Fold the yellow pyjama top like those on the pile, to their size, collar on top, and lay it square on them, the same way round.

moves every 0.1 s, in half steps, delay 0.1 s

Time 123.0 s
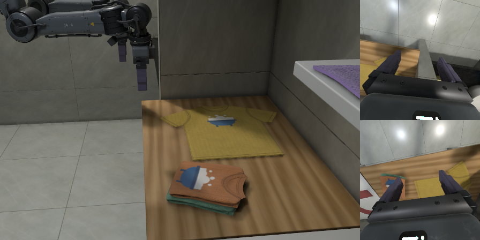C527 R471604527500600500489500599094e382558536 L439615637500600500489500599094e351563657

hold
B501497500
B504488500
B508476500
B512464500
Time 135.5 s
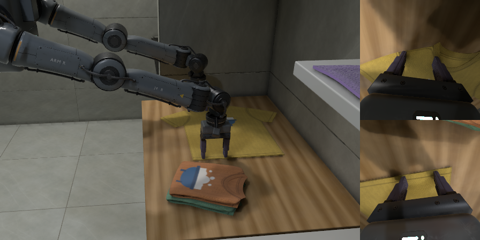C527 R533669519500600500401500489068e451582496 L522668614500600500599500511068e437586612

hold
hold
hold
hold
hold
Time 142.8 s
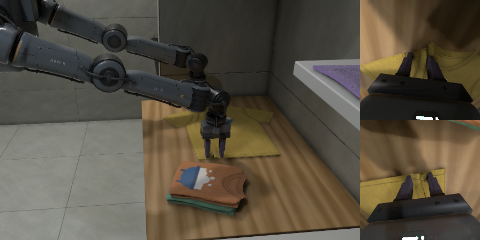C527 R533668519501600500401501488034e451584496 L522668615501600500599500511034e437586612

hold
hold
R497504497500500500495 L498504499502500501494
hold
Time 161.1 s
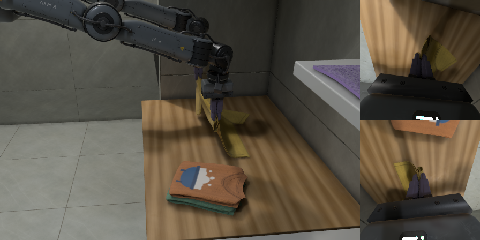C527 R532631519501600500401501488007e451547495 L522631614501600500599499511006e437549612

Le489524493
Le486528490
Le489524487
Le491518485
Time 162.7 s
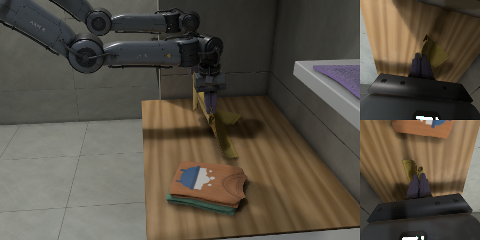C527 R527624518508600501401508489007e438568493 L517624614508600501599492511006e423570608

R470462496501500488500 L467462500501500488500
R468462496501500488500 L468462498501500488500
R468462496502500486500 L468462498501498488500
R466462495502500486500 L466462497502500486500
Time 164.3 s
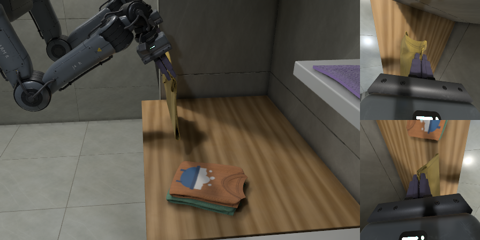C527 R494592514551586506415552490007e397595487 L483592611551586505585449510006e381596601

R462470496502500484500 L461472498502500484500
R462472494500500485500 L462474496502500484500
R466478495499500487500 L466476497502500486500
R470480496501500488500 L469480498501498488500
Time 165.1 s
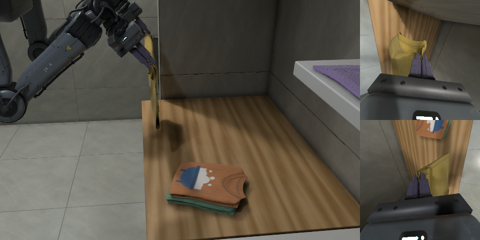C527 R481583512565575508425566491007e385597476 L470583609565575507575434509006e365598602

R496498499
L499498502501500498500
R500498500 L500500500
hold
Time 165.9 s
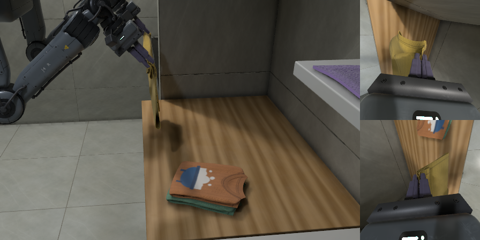C527 R481582512566574508426567491007e385597474 L470582609567574507574433509006e363598602

hold
hold
hold
hold
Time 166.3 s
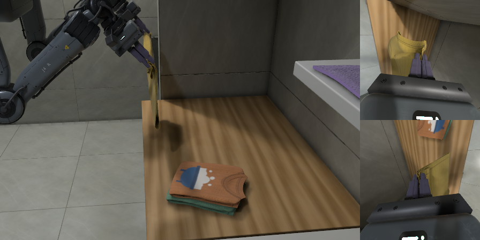C527 R481582512566574508426567491007e385597474 L470582609567574507574433509006e363598602

hold
hold
hold
hold
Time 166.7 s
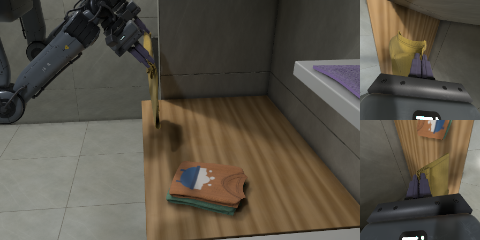C527 R481582512566574508426567491007e385597474 L470582609567574507574433509006e363598602

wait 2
R504502501 L504502501
R508504500500502500500 L508506502
R512508501 L514508504
R516512502 L518512503
R522516502 L522516504
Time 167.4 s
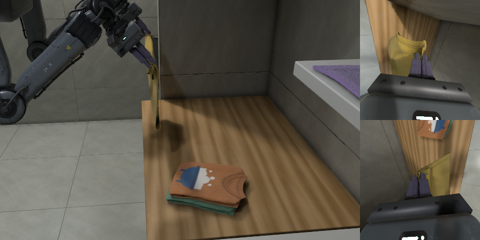C527 R483584512566575507426567492007e387597472 L472584609567574507574433509006e364598603

R528518503 L526518505
R531522502 L530522504
R534526503 L534526503
R538530504 L538530504
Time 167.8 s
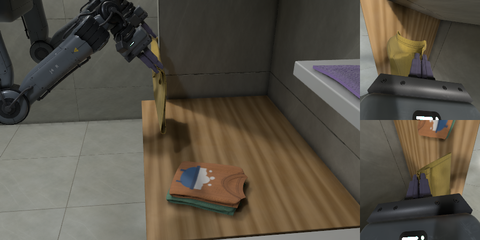C527 R488587513566574507426567492007e390596469 L477588610567574507574433509006e366598605

R540532504 L542530505
R543532503 L540532504
R540532504 L540532504
R540532504 L540532506502500501500
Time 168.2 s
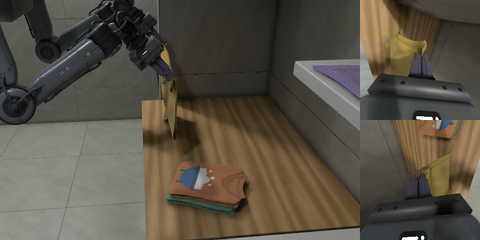C527 R497594514566574507426567492007e397593463 L486595611566574507574433509006e370597609

R541534503 L538534506
R540534504502500501500 L538534504499500502500
R538536504501500502500 L538534504
R538534504499500502500 L538534504499500502500
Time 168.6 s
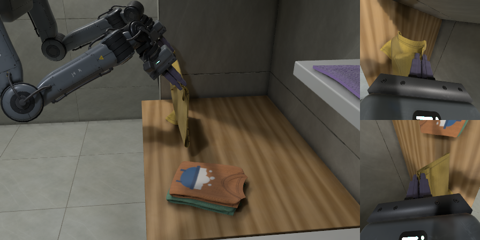C527 R506602515566575507426566492007e404590459 L495602612566575508575434508006e376596613

R538534506499498502500 L538534506499500502500
R538534504499500502500 L538534504499500502500
R540534504499500504500 L540534504501500502500
R540532504 L542532507501500502500
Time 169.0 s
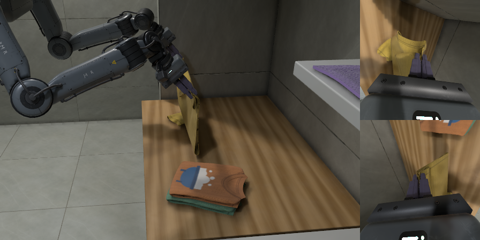C527 R515610516565576507424565492007e410587459 L504610613564576507576436509006e382594614

R540530504501500502500e523492521 L542532505499500504500e535490493
R541530503501500504500 L541530503e536488491
R542532505499500504500 L540530504499500502500e535486499
R542530505 L542530507501500502500e537484502
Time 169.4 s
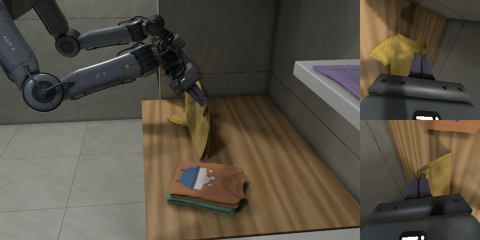C527 R524617517562578507422563492007e416585463 L513618614562578507578438509006e390592613

R542530505499500502500 L542530505499500502500
R541530503 L541532503499500502500
R540530504499500502500 L540530504499500502500
R538528504499500502500 L538528506499498502500
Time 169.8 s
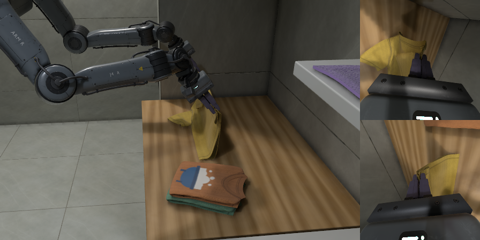C527 R534624518561579507421561491007e424581467 L522625615560579507579439509006e399588613

R536526503499500502500 L536526505501498502500
R532524502499500502500 L532522504501500502500
R526520503 L528520503
R522516502 L522516504
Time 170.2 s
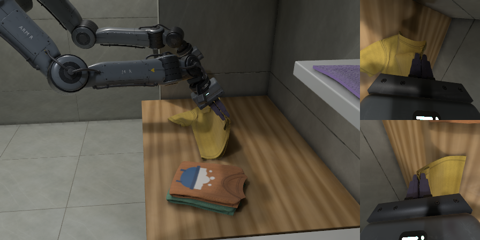C527 R542630519559580507420560491007e430576473 L531631616559581507580441509006e408583613

R518512501499500502500 L516512502
R512508501 L512510501500500500500
R508506500 L510506501
hold
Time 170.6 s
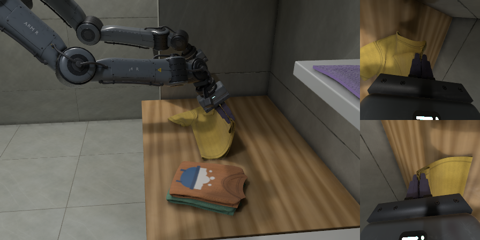C527 R546633520559581507420559491007e434573477 L535634617559581507580441509006e412579613

R502500501 L500502500
hold
L499500502
hold
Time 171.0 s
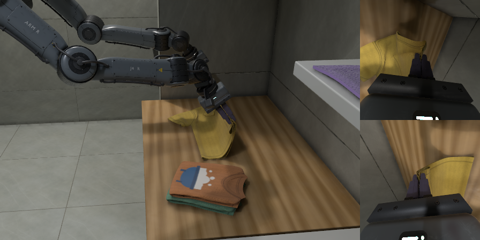C527 R547634520559581507420559491007e435573477 L535634617558581507580441509006e413579613

hold
hold
hold
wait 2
R496502499 L498500499
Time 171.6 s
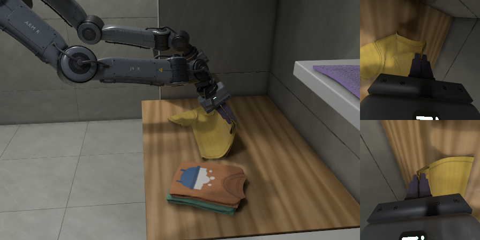C527 R546634520559581507420559491007e435573477 L535634617558581507580441509006e413579613

R494502498 L496502499
R490504497 L490504499
R488506499501500498500 L488504499
R484508498 L484506498501500498500
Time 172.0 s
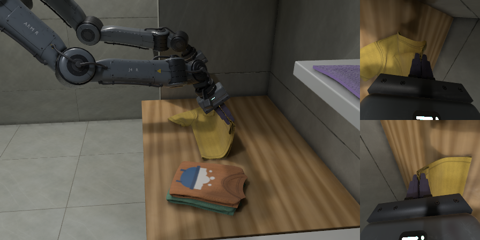C527 R545635519559580507420559491007e433574476 L533635616559581507580441509006e411580613

R482508497 L482510499
R478510496501500498500 L480512499499500498500
R476514498501500496500 L476512498499500496500
R476516498501500496500 L474514497502500494500
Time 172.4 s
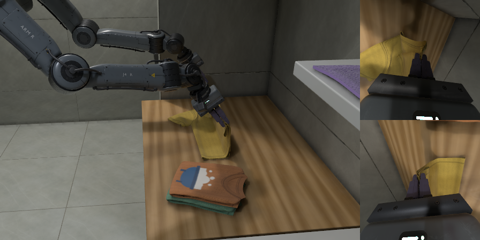C527 R541636519560580507421560491007e430577474 L530637616560580506579440509006e407583613

R474518497501500496500 L474518497
R476518498499500496500 L476518498501500496500
R476520498500500494500 L478520498500500494500
R476522498502500494500 L478522498500500492500
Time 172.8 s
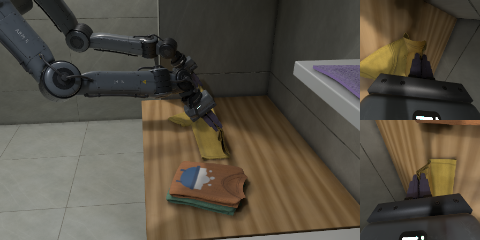C527 R535640518563578507423563491007e425580470 L524641615563578507577437509006e400587614

R476524498502500494500 L476522498502500494500
R478522496500502494500 L478522498502500494500e470516496
R478524496500502492500 L480524499500500492500
R478522498502500492500 L478524496500498492500
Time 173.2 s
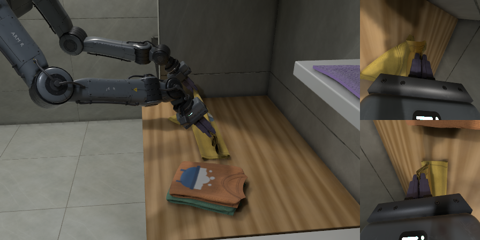C527 R530646518566574507426567492007e420583466 L519646615566575507574433508006e394590614

R478524498502500494500 L476522498502498492500
R478522496500500494500 L478522498502500492500
R478522496500500492500 L480522499500500492500
R478524498500500492500 L478522498500500492500
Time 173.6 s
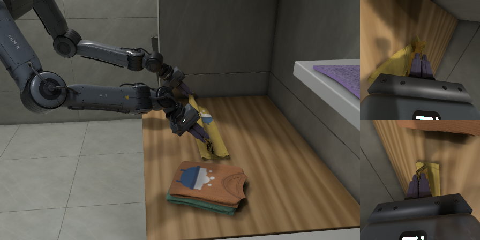C527 R525651517570571508430571492007e416586463 L514651614571570508570429508006e387593614

R478522498500500492500 L476522498502500492500
R476522498500500492500 L478522498502500494500
R476522496502500492500 L478522498500500494500
R476522496502500494500 L475522500500500492500
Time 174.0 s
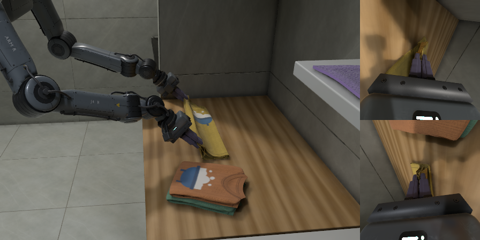C527 R519656517575566509435575493007e410588461 L508656613574566508566425508006e380595614

R474520497500500494500 L473520499502500492500
R474518497500500494500 L474518497502500494500
R474516497502500494500 L474516497502500494500
R476514498502502494500 L476514498502500494500
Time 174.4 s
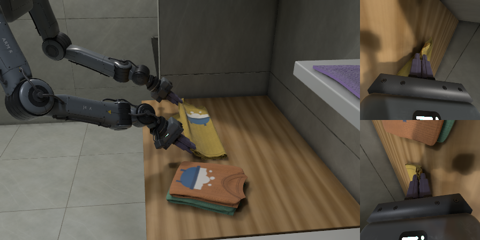C527 R514660516577563509438578493007e407589460 L503660613577563509562422507006e376596614

R476514498499500496500 L476514498499500496500
R478512498499500496500 L480510499499500496500
R482510497 L482510497501500496500
R484508498501500498500 L484508498
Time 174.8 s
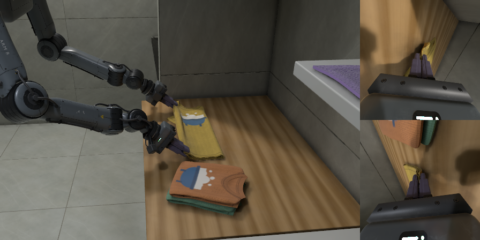C527 R509663515579560509440580493007e404590459 L498663612579560509560420507006e371597615

R488506499501500498500 L488506499501500498500
R492504500501500498500 L492504500
R494502500501500498500 L494502500501500498500
hold
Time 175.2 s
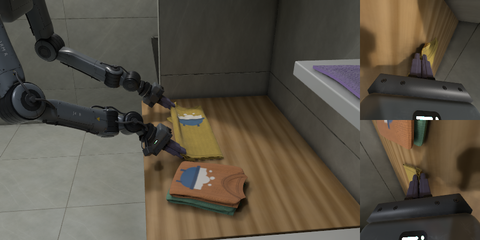C527 R506664515580559509441581494007e402591459 L495664612580559509559419507006e368597615

hold
L500500500
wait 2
R498500499 L498500499
L496500501
R496502499 L492502500
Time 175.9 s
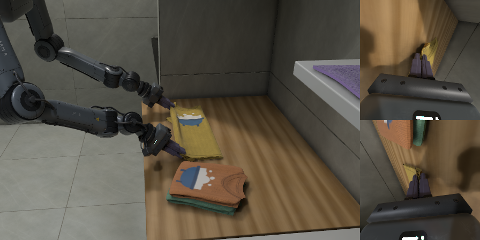C527 R506664515580559509442581494007e401591459 L495664612580559509559419506006e367597615

R494502498 L490502499501498498500
R492500498499500498500 L488500499
R495500497 L486500496499500498500
R495500497 L488500499e487500494
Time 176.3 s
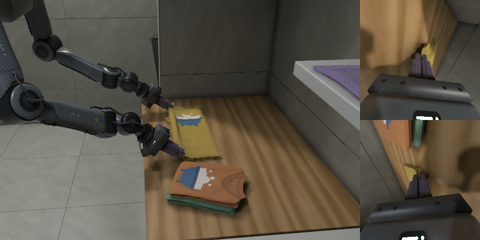C527 R504664515581558509442581493007e400591458 L492664612581558510558419507006e365597614

R494498498 L488500499
R494500498 L488500499
R494502498501500498500 L490500499501500498500
R496500499 L492500500
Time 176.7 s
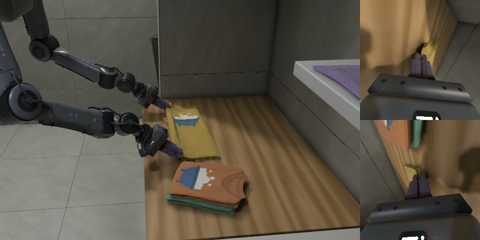C527 R503664515581558509442581493007e400591458 L490664611581558509557418507006e362597614

L494502500
hold
hold
hold
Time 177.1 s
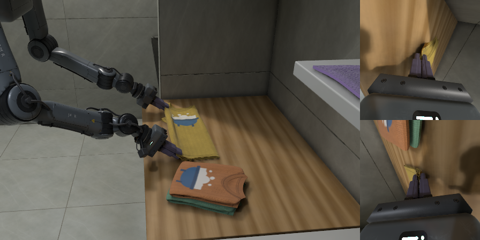C527 R503664514581557509443582493007e399591457 L489665611581557509557418507006e361597614

R498500499
R500498500 L502498501
R504496501 L504494501502500501500
R512494501499500502500 L510490501501500502500
R516490502499500504500 L516486502501500504500
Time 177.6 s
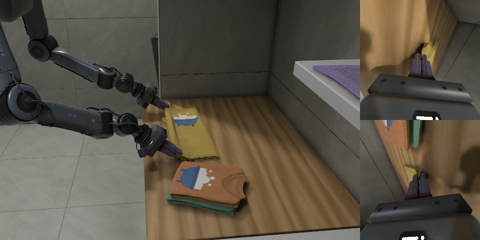C527 R503664515581558509443582493007e400591457 L489664611581558509557418506006e362597614

R520486503500500506500 L524480502499500504500
R526484503500500506500 L528476503498500506500
R530482504498500506500 L532474504500500508500
R530478504498500508500 L536470505500500508500
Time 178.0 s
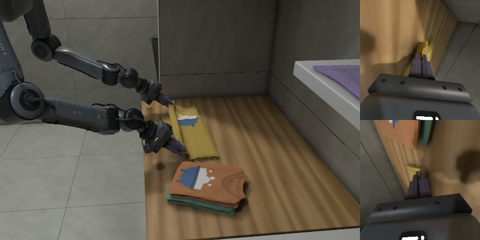C527 R507661515579561509440580493007e402590458 L494660612579561509560420507006e365597615

R532476504500500508500 L538468504500500508500
R532476502500500508500 L538466504500500508500
R532474502500500508500 L536466503498500508500
R532474502498500508500 L536466503498500508500
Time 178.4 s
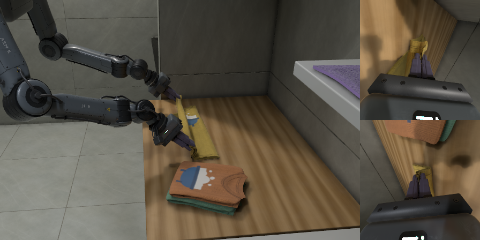C527 R514656516575565509435576493007e407589459 L502653613575566509565425507006e373596615

R532472502498500506500 L538466504500500508500
R531472502500500506500 L538468504500500508500
R530472504500500508500 L538470504500500508500
R528472503498500508500 L540468504498500506500
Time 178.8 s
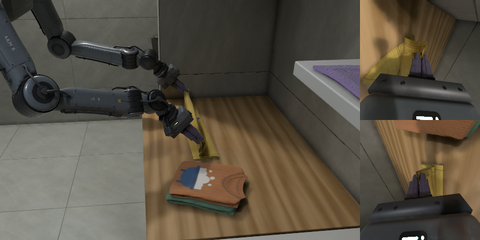C527 R521650517572569508431572492007e412587461 L510646614570570508570429508006e382594616

R530470504498500506500 L542468505498500506500
R531470502500500506500 L542472505500500506500e548484490
R531470502500500506500 L542476505500500506500
R529472501498500506500 L545480504498500506500
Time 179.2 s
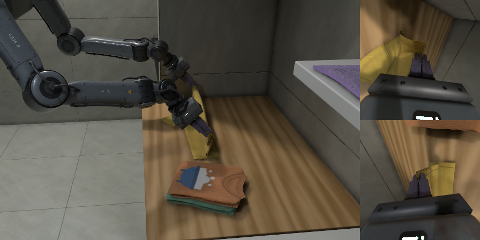C527 R528644518568573508428568492007e418584464 L519639615567574508573433508006e392591614

R532474504498500506500 L546482506499500504500
R534476505500500506500 L546484506501500504500
R532480504500500506500 L544486505501500504500
R531484500498502506500 L543490503499500504500
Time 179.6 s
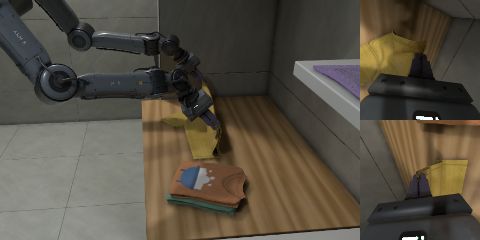C527 R535638519564576508424565491007e424581468 L530635616564576507576436508006e404585613

R527486501499500504500 L536494503499498504500
R522490502499500504500 L530494504
R518494501 L522496504499500502500
R512494503499500502500 L515498504
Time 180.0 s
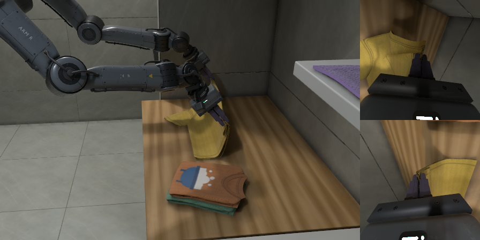C527 R541635519562578507422562491007e429577472 L538633617562578507578437509006e414578613

R506498502 L510498503
R502500499
hold
L500500500
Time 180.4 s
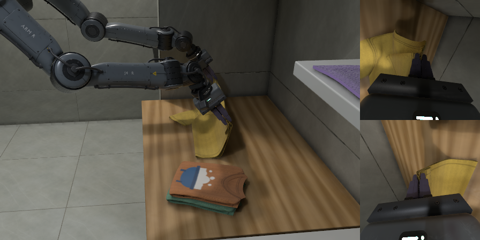C527 R543634519561579507422561491007e431576474 L540633617562578507578438509006e417576612

hold
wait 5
R496498499 L498500499
R494498498 L494498500502500501500
R488502497 L488498499
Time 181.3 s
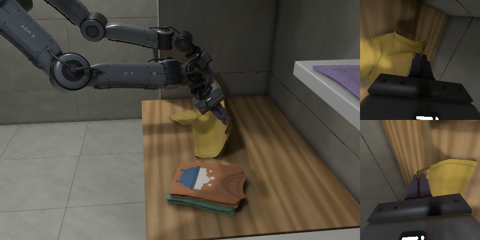C527 R542634519561579507422561491007e431576474 L540633617562578507578438509006e417576612

R484502498 L484498500
R480502497 L478498498
R478500498501500498500 L476496498
R474502497 L473498499
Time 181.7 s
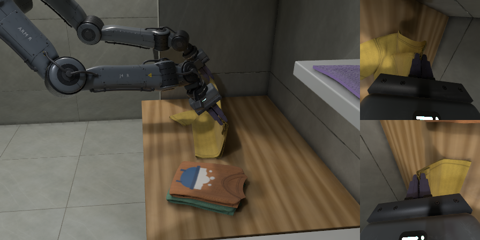C527 R538634519562578507422562491007e427579470 L535632616562578508578438508006e411580613

R472504497501500498500 L471500499501500498500
R472504497 L469504498
R470508496501500498500 L470510496499500498500
R472514495499500496500 L472518497499500496500e464522497
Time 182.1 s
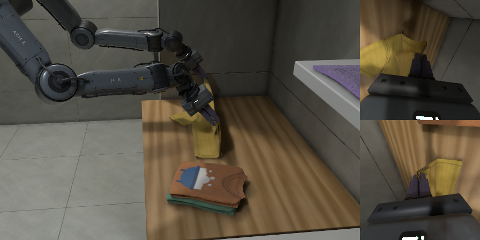C527 R533635518562578507423563491007e423581467 L529633616563578508577437508006e406584614

R474520497500500494500 L469524498502500494500e464522497
R474524497502500494500 L470528496502500494500
R476528498502500494500 L471530499502500494500
R476530498500500494500 L473530499502500494500
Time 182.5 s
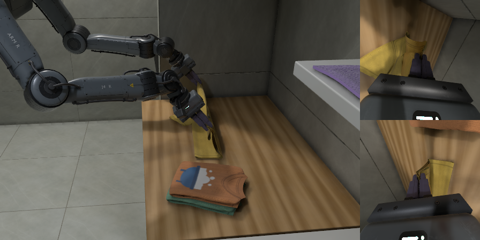C527 R527640517566575508425566492007e418584462 L523638615566575508575434508006e397589614

R476530496500500494500 L474526497502500494500
R476528496502500494500 L474526497500500494500
R476526498502500494500 L472526497499500496500
R476524498500500494500 L473524499501500496500
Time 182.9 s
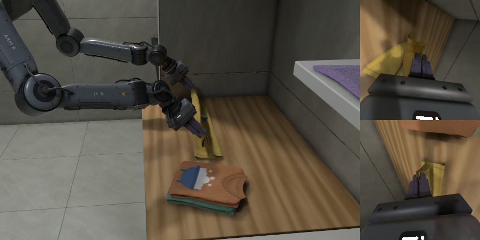C527 R521646517569572508429570492007e414586459 L517644614569572508572431508006e390592615

R476524496500502494500 L473526499502500494500
R474524497502500494500 L474526497502500494500
R474524497502500494500 L472524497502500494500
R476522496500500494500 L474524497500500494500
